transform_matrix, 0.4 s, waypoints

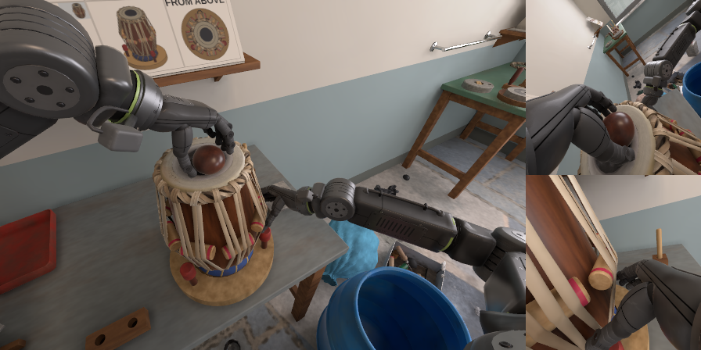R 466 -85 848, -11 81 -57, 99 14 1, 81, tips 13 -11 103, 18 89 104, 3 90 105, -10 90 102, -24 88 85. L 415 -7 1072, 7 -12 -99, -50 85 -14, 56, tips 13 -5 105, 18 -74 106, 4 -73 106, -11 -73 102, -23 -72 92. Base. Head -14 43. Camera 134 -21 1289, 71 -18 -68, -24 -97 0
right matrix: -0.082 0.991 -0.109 0.466 0.564 0.137 0.815 -0.085 0.822 0.005 -0.570 0.848; gripper: 0.081; thumb: 0.013 -0.011 0.103; index: 0.018 0.089 0.104; middle: 0.003 0.090 0.105; ring: -0.010 0.090 0.102; little: -0.024 0.088 0.085
left matrix: -0.863 -0.502 0.065 0.415 -0.506 0.854 -0.120 -0.007 0.004 -0.136 -0.991 1.072; gripper: 0.056; thumb: 0.013 -0.005 0.105; index: 0.018 -0.074 0.106; middle: 0.004 -0.073 0.106; ring: -0.011 -0.073 0.102; little: -0.023 -0.072 0.092
base: 0.000 0.000 0.000
head: -0.245 0.748

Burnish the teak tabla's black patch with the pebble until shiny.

right matrix: -0.082 0.991 -0.109 0.466 0.564 0.137 0.814 -0.085 0.822 0.005 -0.570 0.848; middle: 0.003 0.089 0.106; little: -0.024 0.088 0.086
left matrix: -0.863 -0.501 0.066 0.416 -0.506 0.854 -0.120 -0.007 0.004 -0.137 -0.991 1.073; gripper: 0.047; thumb: 0.013 -0.009 0.105; index: 0.018 -0.069 0.106; middle: 0.004 -0.068 0.106; ring: -0.011 -0.068 0.102; little: -0.023 -0.070 0.091
